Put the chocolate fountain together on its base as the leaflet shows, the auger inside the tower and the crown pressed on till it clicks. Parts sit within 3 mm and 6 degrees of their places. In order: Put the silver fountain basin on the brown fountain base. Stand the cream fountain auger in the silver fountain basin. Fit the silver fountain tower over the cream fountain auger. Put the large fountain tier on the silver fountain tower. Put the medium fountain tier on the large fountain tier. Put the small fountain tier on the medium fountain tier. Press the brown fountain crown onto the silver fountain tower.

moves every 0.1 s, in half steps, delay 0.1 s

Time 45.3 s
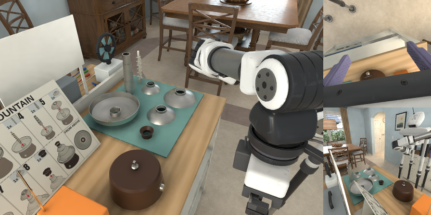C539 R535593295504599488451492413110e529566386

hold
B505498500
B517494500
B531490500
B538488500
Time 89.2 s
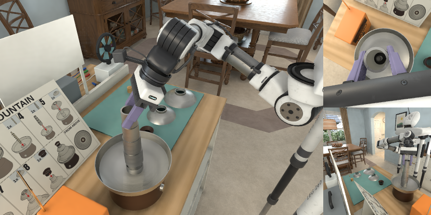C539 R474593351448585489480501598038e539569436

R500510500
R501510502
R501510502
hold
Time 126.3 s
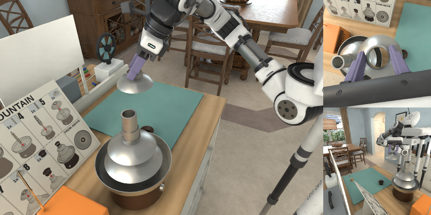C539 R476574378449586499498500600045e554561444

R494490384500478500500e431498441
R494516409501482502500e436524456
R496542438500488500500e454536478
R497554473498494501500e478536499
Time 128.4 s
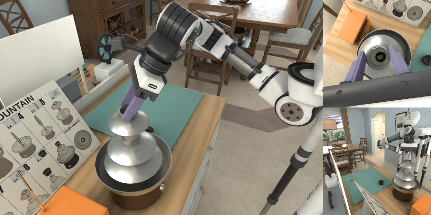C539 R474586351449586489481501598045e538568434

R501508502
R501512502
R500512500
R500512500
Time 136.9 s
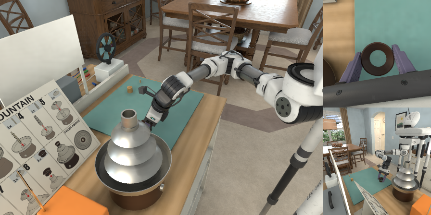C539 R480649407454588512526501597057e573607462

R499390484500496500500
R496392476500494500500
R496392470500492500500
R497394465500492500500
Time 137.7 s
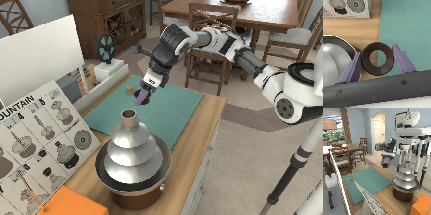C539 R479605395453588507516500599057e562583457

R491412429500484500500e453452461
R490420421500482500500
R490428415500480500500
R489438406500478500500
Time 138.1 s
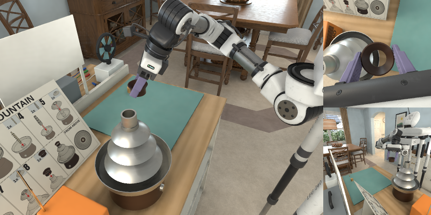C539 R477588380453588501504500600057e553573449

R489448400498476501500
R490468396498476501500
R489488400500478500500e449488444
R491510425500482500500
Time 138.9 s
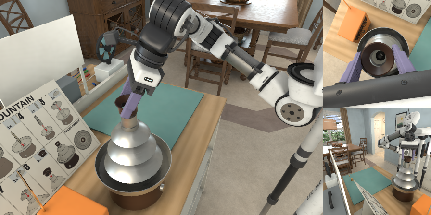C539 R474583351454589491481500598057e536565431

hold
R500502500
R500506500
R500510500
R500510500
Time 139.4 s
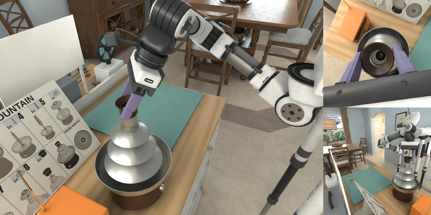C539 R474583351454589491481500598057e536566431

R500510500
R500508500
R500506500
R500504500
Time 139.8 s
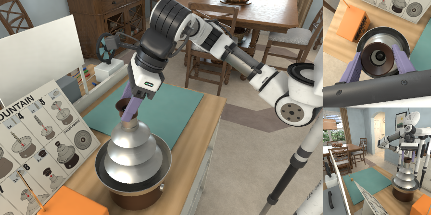C539 R474585351454588491481500598057e536567432

R500506500
R500500500500500500500
hold
hold
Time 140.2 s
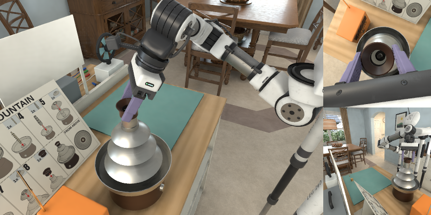C539 R474585351454588491481500598057e537567432

hold
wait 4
R501500502
R499500503
hold
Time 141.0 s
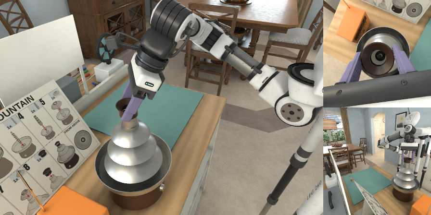C539 R474585351454588491481500598057e537567432

R497500499
R499500496
hold
R504500499
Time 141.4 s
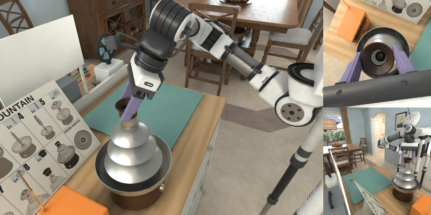C539 R474585351454588491481500598057e537567432

hold
R503502501
R499502503
R498504501
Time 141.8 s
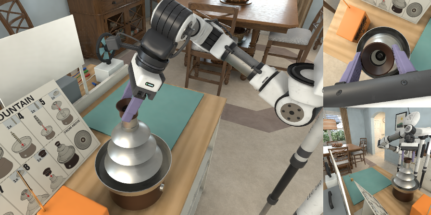C539 R474585351454588491481500598057e537567432

R498508501
R500512500
R500512500
R500508500
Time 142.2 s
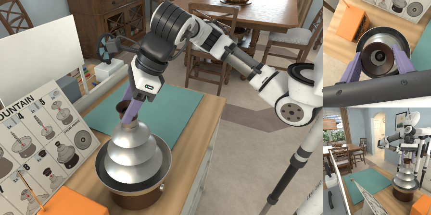C539 R474587351454588491481500598057e537567432

R500504500
hold
hold
R500504500
R500510500
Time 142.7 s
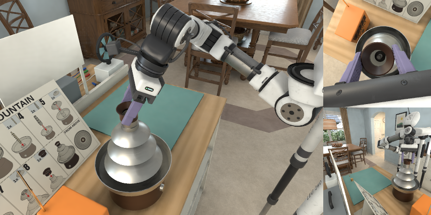C539 R474588351454588491481500598057e537568433

R500512500
R500512500
R498512501
hold
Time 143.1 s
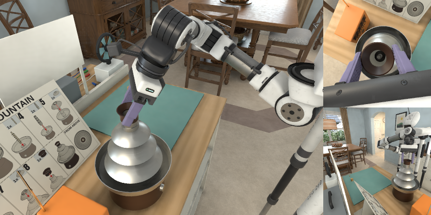C539 R474588351454588491481500598057e537568433

R498506501
R498500501
R500494500
R500492500
R500490500
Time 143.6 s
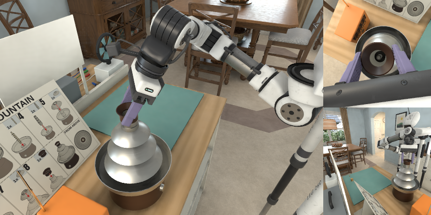C539 R474589351454588491481501598057e537568433

hold
hold
hold
R502498499
R502502499500500500529
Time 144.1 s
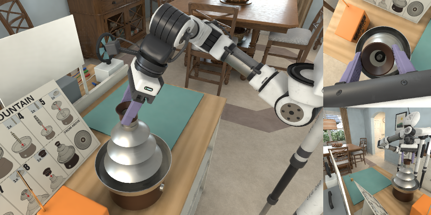C539 R473588351454588491481501598057e537568433

hold
hold
hold
hold
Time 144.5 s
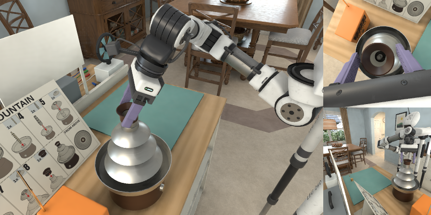C539 R474588351454588490481501598078e537568433

hold
R503498501
R509486501
R518468504
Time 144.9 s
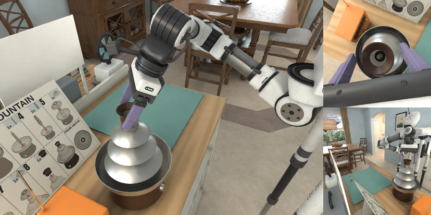C539 R474588351454588491481501598086e537568433

R530444507
R541424507
R547414507e520462495
R547414507e519462494
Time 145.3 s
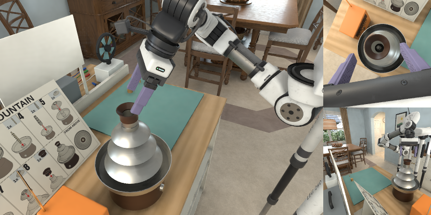C539 R481575353454588490481501598086e540563433

R539430508e515470495
R527450505
R514474504
hold
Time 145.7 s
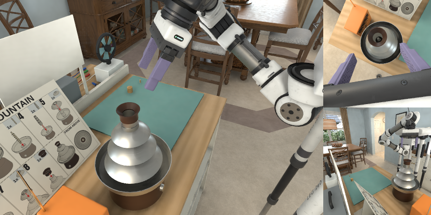C539 R488562354454588490481501598086e543556432

hold
hold
hold
hold
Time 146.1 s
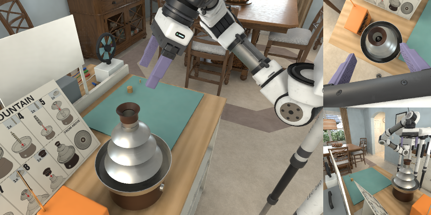C539 R488562354454588491481500598086e543555431

hold
hold
hold
hold
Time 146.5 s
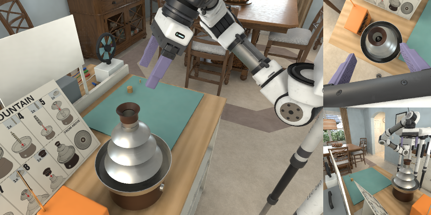C539 R488562354454588491481501598086e543555431

done
